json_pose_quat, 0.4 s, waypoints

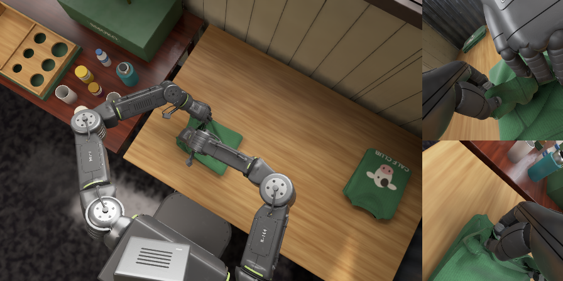R 403 171 69, 0 -21 -98, 14 97 -21, 0, tips 13 38 101, 14 51 105, 3 49 105, -11 44 103, -23 45 92. L 506 176 70, 0 -21 -98, -13 97 -20, 0, tips 15 -39 101, 17 -52 106, 3 -48 105, -11 -42 102, -23 -44 91. Base. Camera 268 2 1248, 16 9 -98, 51 -86 0
{"right": {"position": [0.403, 0.171, 0.069], "rotation": [0.005, 0.069, 0.992, -0.105], "gripper": 0.000, "thumb": [0.013, 0.038, 0.101], "index": [0.014, 0.051, 0.105], "middle": [0.003, 0.049, 0.105], "ring": [-0.011, 0.044, 0.103], "little": [-0.023, 0.045, 0.092]}, "left": {"position": [0.506, 0.176, 0.070], "rotation": [0.007, 0.067, -0.992, 0.103], "gripper": 0.000, "thumb": [0.015, -0.039, 0.101], "index": [0.017, -0.052, 0.106], "middle": [0.003, -0.048, 0.105], "ring": [-0.011, -0.042, 0.102], "little": [-0.023, -0.044, 0.091]}, "base": [0.000, 0.000, 0.000]}

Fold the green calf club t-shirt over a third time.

{"right": {"position": [0.403, 0.188, 0.043], "rotation": [0.007, 0.070, 0.992, -0.104], "thumb": [0.017, 0.063, 0.086], "index": [0.017, 0.031, 0.097], "middle": [0.004, 0.040, 0.100], "ring": [-0.011, 0.045, 0.102], "little": [-0.023, 0.046, 0.092]}, "left": {"position": [0.507, 0.193, 0.044], "rotation": [0.008, 0.068, -0.993, 0.098], "thumb": [0.017, -0.063, 0.086], "index": [0.017, -0.028, 0.095], "middle": [0.004, -0.037, 0.100], "ring": [-0.011, -0.041, 0.102]}, "base": [0.000, 0.000, 0.001]}
